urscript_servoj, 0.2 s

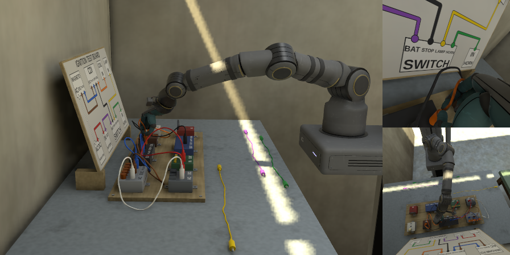R joints -27 69 -48 57 19 38 65, 697 -18 78, 21 12 -97, 53 -85 1, 0, tips 15 30 91, 16 45 92, 6 37 56. Torso joints 521. Base. Camera 536 1353 470, 1 -97 -26, -100 -1 1
servoj([-0.4703, 1.2018, -0.8338, 0.9942, 0.3387, 0.6558, 1.1378])
rq_move(255)
set_thumb([0.015, 0.030, 0.091])
set_index([0.016, 0.045, 0.092])
set_middle([0.006, 0.037, 0.056])
set_torso([0.521])
set_base([0.000, 0.000, 0.0000])

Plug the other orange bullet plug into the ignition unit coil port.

servoj([-0.4581, 1.2289, -0.8251, 0.9732, 0.3418, 0.6578, 1.1423])
rq_move(254)
set_thumb([0.018, 0.054, 0.074])
set_index([0.021, 0.023, 0.073])
set_middle([0.006, 0.037, 0.055])
set_base([0.000, 0.000, 0.0001])
